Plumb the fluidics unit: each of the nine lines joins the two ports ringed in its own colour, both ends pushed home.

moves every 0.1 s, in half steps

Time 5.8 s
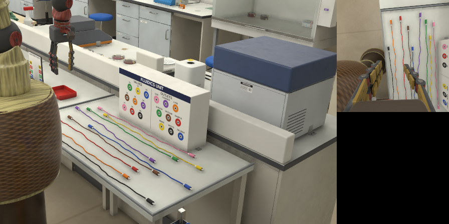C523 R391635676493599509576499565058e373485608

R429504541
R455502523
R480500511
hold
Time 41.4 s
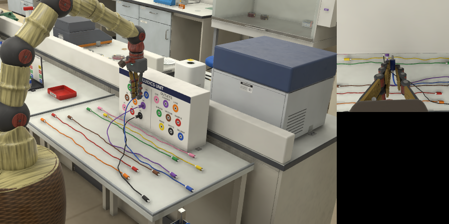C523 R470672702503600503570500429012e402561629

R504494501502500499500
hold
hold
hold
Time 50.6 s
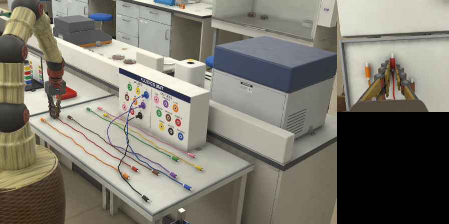C523 R366715733490599510574500567012e370572653

hold
hold
R503488497
R506470494
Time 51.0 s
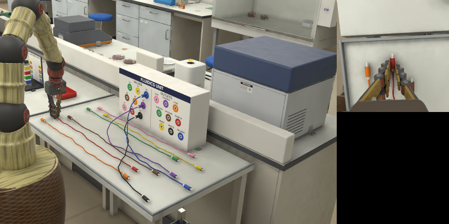C523 R366714733491599510574500567012e370572652

R520438489500506500500
R537414484500516500500
R564418478500534500500
R589440475500552500500
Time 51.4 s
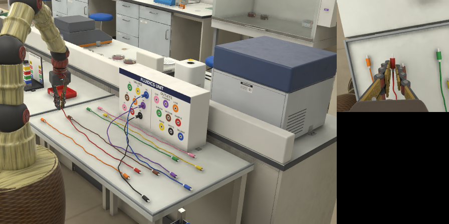C523 R376700730492599513584500554012e372564643

R604470476498564501500
R608490477498568501500
R610504476497568499500
R609506474499568498500
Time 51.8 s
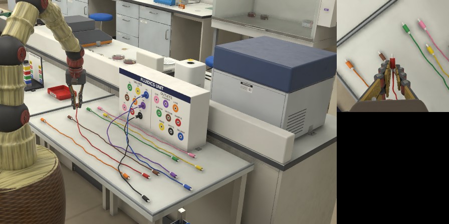C523 R398698726497599514599501510012e378562638

R609506474499568498500
R609506474499568498500
R610508476499566498500
R610508476499568498500
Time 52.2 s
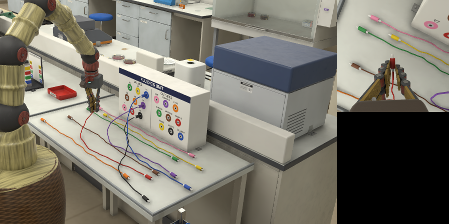C523 R420700721504599513593501464012e386564638

R612506475499568498500
R613506477499564498500
R611506486499550498500
R604506495499532498500
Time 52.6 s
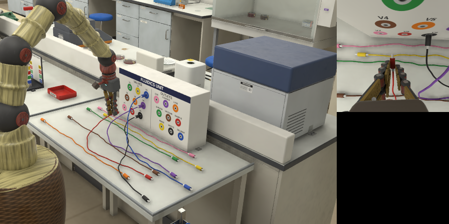C523 R443702718508599510572501430012e395567640

R578502506501516497500
R547500509501506497500
R520498508
hold
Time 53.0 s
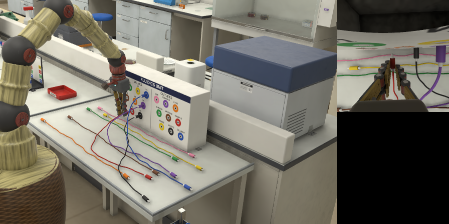C523 R452702720510599510568500427012e400570643

hold
hold
hold
R504496501
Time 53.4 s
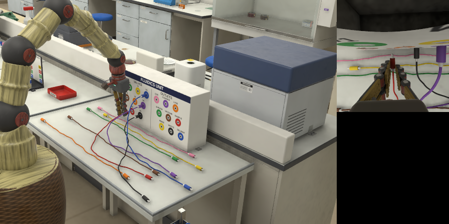C523 R452702720510599510568500427012e400570643

R507494502
R507494502
R507494502
R507494502
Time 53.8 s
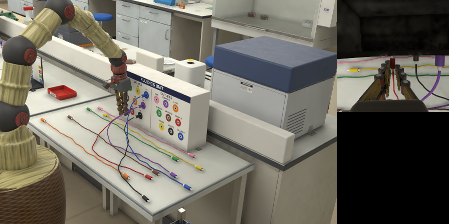C523 R453702721510599510568500427012e401570643

R507494502
R505496503
R506496504
R508496504
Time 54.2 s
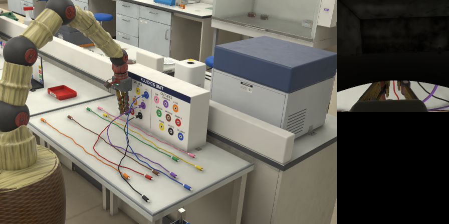C523 R454702722510599510568500427012e402571644

R508496504
R508496506
R510496505
R511496507
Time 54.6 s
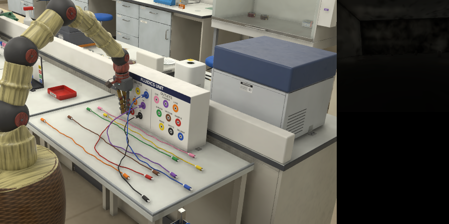C523 R455702723509599509569500427012e403572645

R511496507503500497500
R513496508
R514496510
R511496507502500499500
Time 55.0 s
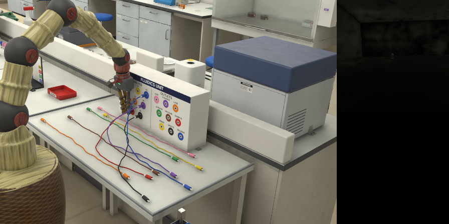C523 R456702724509599509569500427012e403573646

R502496499
R499496496
R498496494500500500500
hold
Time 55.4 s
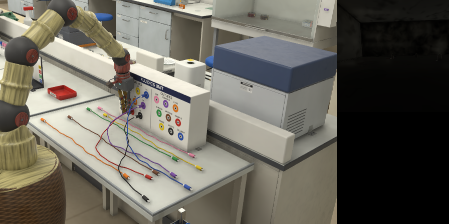C523 R456702724510599510569501427012e403572646

hold
hold
R498496494500500500512
hold
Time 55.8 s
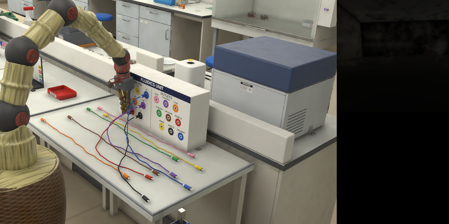C523 R456702724510599510569501427012e403572646

hold
hold
hold
hold
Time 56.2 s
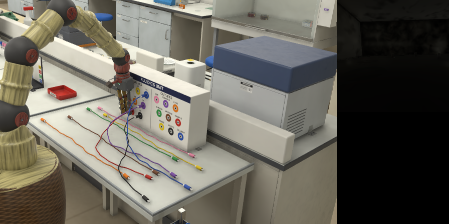C523 R456702724510599510569500427024e403572645

R499492498
R494478494
R485454486500496500500
R474426479500490500500
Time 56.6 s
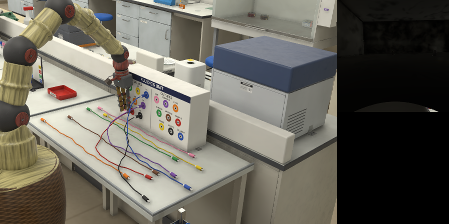C523 R455698723510599510569500428024e401570643

R460416482500474500500
R448420496500454500500
R439446518498440501500
R436474541498434501500
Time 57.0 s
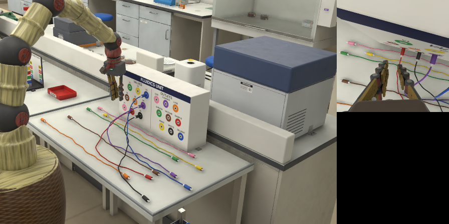C523 R443683723506599512589500455024e394562636

R438502554498434501500
R441518558501434502500
R444526559501434502500
R446526558503436501500
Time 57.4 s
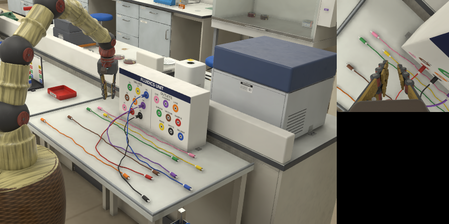C523 R431687736500599513600500500024e392566643

R446528560502436499500
R448530559502436499500
R453536560500434500534
R459542560501434502500
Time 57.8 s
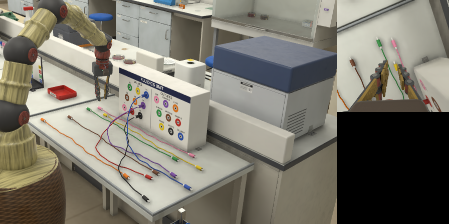C523 R422693747495599512592500540024e392572654

R472552560503442501500
R485562558503458501500
R499560547502474499500
R506544530
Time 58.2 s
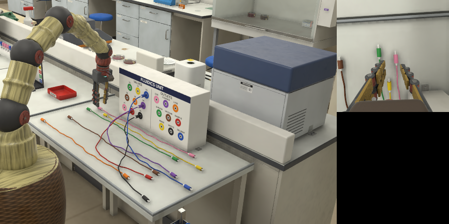C523 R419707760491599509574501568044e394584666

R508522512
hold
hold
R499496498
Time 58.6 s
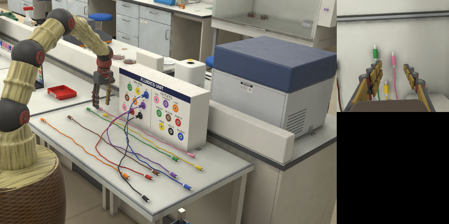C523 R419709761491599510574500567058e395587668

hold
R500498500500500500466
R499498498501498502500
R499500498
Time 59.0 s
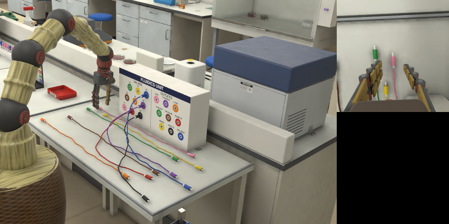C523 R419709761490599510573500568058e395587669

R502500499500498500500
R502500499500496500500
R500500500
R500502500
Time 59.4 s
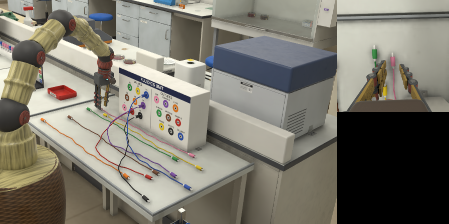C523 R420710762490599510572501569031e396588669

R500502500502498499500
R499504498
R499510498500498500500
R499516498
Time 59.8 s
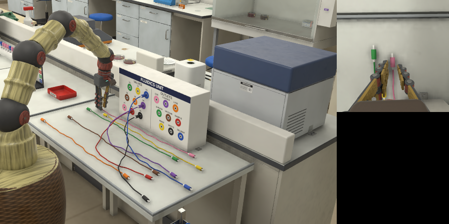C523 R419712762490599510571500570024e396589670

R499516498
R499510498
R501506496
R501504496
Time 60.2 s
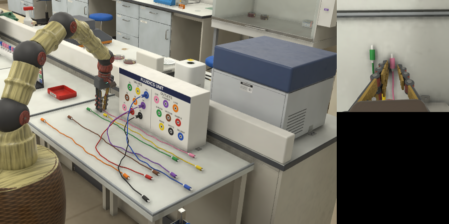C523 R419715762490599510571500570024e396591671

hold
R501504496500500500476
hold
hold
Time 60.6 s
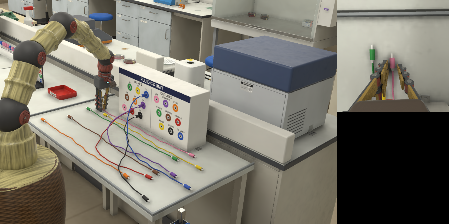C523 R419715762490599510571501570024e396591671

hold
hold
R501504497
hold
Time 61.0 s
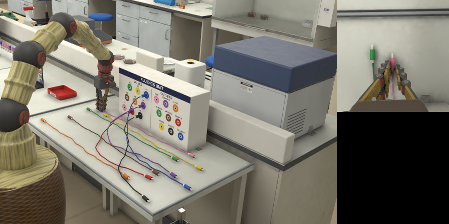C523 R419715762490599509571501570013e396591671

hold
hold
hold
hold
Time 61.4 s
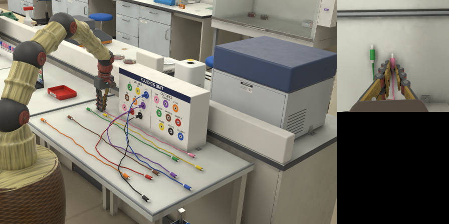C523 R419715762490599509571501570012e397591671

hold
hold
hold
hold
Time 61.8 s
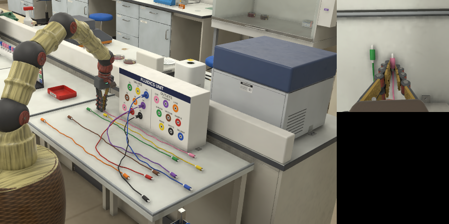C523 R419715762490599509571501570012e397591671

hold
R496492489
R491478480
R480452465502504499500
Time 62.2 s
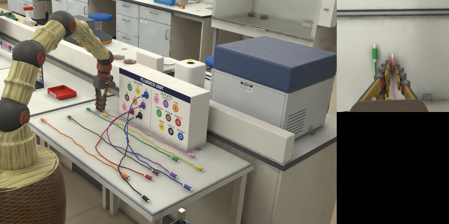C523 R418713760490599510571500570012e396589670

R472428453500510500500
R467418446500528500500
R468418443498544501500
R469420445498554501500
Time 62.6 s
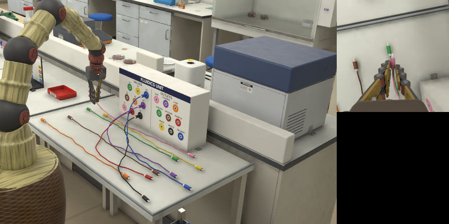C523 R412698749493599513585499552012e390575657

R470422442499560503500
R472424440499562503500
R477430432498562501500
R496454423498562501500
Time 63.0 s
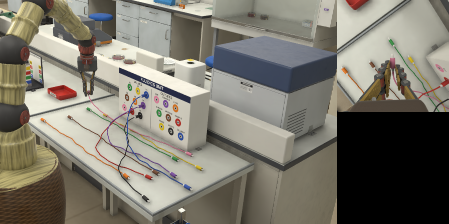C523 R407683736499599515599500512012e382563642

R516486417498564501500
R538522424499564503500
R551546439498562501500
R563562456498560501500
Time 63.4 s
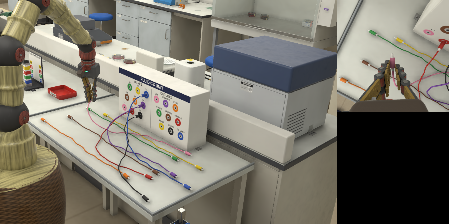C523 R415689722504599513595501468012e382560633

R570560475498560501500
R577550497500560500500
R582540517499556498500
R580526537501542497500
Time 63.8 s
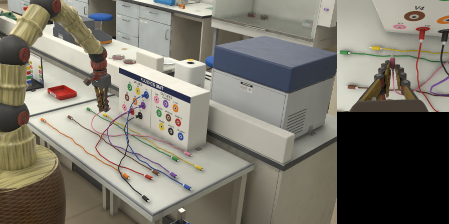C523 R431700723508599510574501433012e390565641

R573516547501526497500
R554506543501512497500
R535502528
R517496513
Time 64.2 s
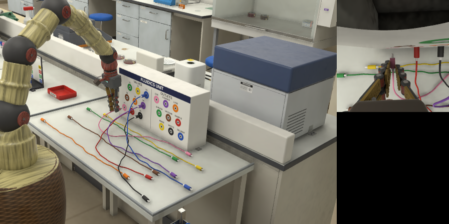C523 R441702732510599509568500427012e396572649

hold
hold
hold
hold
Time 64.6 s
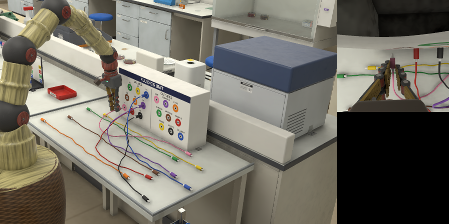C523 R441702732510599510569500427012e396572649

hold
R499496498
hold
R499496498
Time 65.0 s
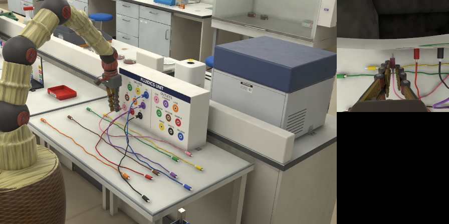C523 R441702732510599510569500427012e396572649

hold
R499496498
hold
hold
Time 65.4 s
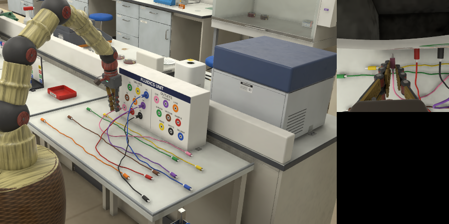C523 R441702732510599510569500427012e396572649

R502496499
R506494500
R509494503
R509494503
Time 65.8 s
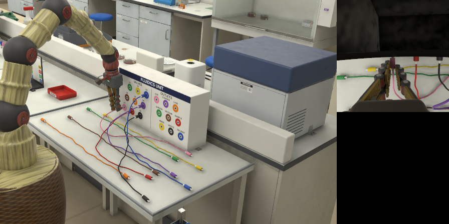C523 R443702733510599510569500427012e397572649

R508496504
R505498503
R506498504
R508496504
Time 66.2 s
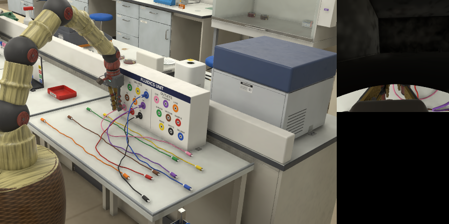C523 R444702734510599509569500427012e398573650

R508494506
R508494506
R509494508
R511494507503500497500
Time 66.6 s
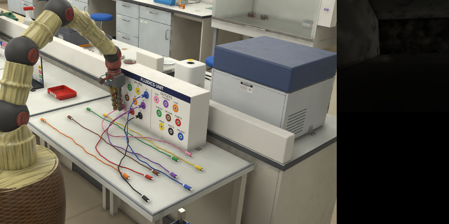C523 R445702735509599509569500427012e399574651

R511492509
R514492510
hold
R506494504502502499500
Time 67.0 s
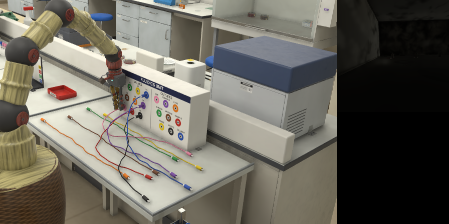C523 R446702736510599509569500427012e399575652

R499494498
R499496496
R498496494502500499500
hold
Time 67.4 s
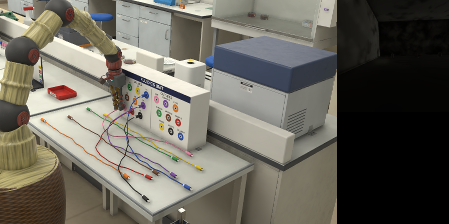C523 R446702736510599510568500427012e399574652

hold
hold
R499496496500500500512
hold
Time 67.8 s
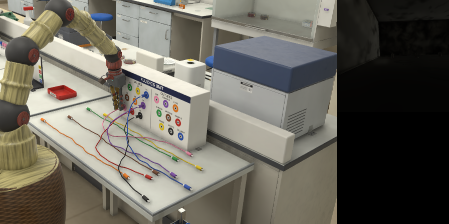C523 R446702736510599510569500427012e399574651

hold
hold
hold
hold
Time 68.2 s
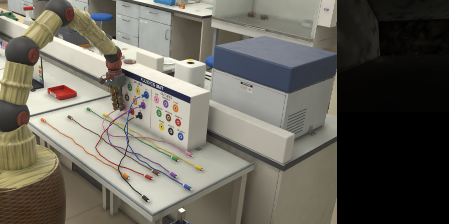C523 R445702735510599510569500427024e399574651

R499496498
hold
R498490494
R493478492
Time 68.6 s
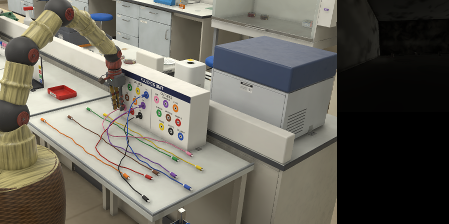C523 R445701735510599509569500427024e398574651

R487456485
R476432479500496500500
R457418472498484501500
R435414469499466503500
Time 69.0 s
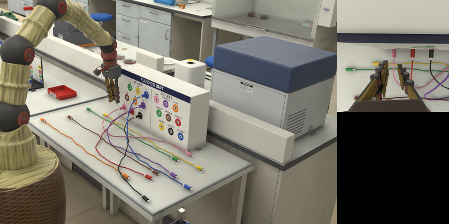C523 R439688731509599510574500432024e394567644

R413432468497450503500
R398460471496442501500
R385492477494438502500
R383514484494436502500
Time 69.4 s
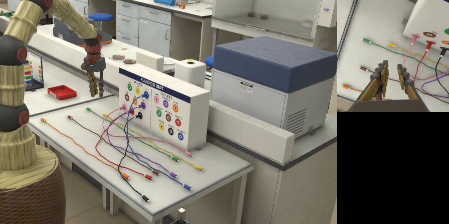C523 R418682726504599511594499467024e384560635

R384524486495436504500
R383528484497436503500
R383526484496436501500
R383528484496436501500
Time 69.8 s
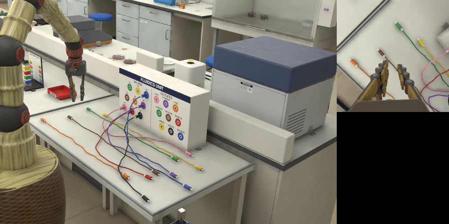C523 R394688723500600508599499511024e377559633

R382528487496436501500
R384528486496436501500
R384532486496438501534
R386540486498440501500
